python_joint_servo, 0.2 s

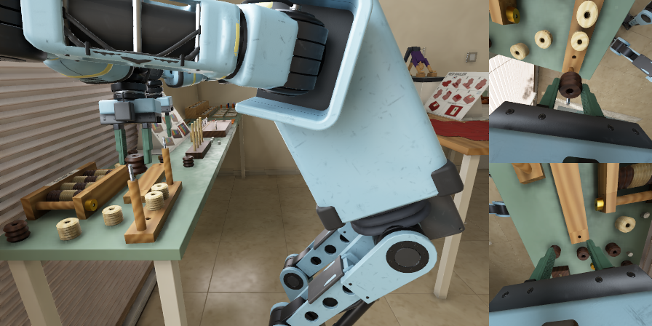R joints 114 24 -85 84 87 -94 -48, 558 -109 923, -1 -1 -100, 95 31 -1, 60. L joints 130 46 -101 126 -82 96 7, 389 218 946, -6 20 -98, -95 -32 0, 40. Torso joints 398. Base. Camera -5 670 1109, 30 -90 -32, -95 -30 -5
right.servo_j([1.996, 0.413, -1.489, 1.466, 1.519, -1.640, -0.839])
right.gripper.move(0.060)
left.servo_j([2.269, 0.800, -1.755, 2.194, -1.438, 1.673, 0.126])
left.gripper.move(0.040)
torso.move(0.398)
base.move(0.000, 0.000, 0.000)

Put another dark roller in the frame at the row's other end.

right.servo_j([1.944, 0.468, -1.502, 1.380, 1.470, -1.587, -0.979])
left.servo_j([2.177, 0.794, -1.801, 2.210, -1.551, 1.612, 0.158])
left.gripper.move(0.029)
